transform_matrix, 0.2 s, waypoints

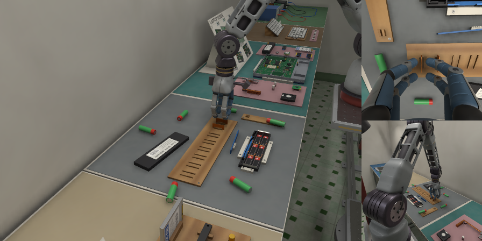R 740 240 48, 0 0 -100, -2 100 0, 16, tips 18 -15 147, 18 16 147, -18 16 147, -18 -17 146. Base. Camera 459 1222 583, 36 -80 -49, -91 -41 0
matrix: -1.000 -0.019 -0.004 0.740 -0.019 1.000 -0.002 0.240 0.004 -0.002 -1.000 0.048; gripper: 0.016; thumb: 0.018 -0.015 0.147; index: 0.018 0.016 0.147; middle: -0.018 0.016 0.147; ring: -0.018 -0.017 0.146
base: 0.000 0.000 0.000

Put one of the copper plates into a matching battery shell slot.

matrix: -1.000 -0.019 -0.004 0.740 -0.019 1.000 -0.001 0.240 0.004 -0.001 -1.000 0.032; gripper: 0.009; thumb: 0.018 -0.013 0.146; index: 0.018 0.011 0.146; middle: -0.018 0.011 0.146; ring: -0.018 -0.012 0.145
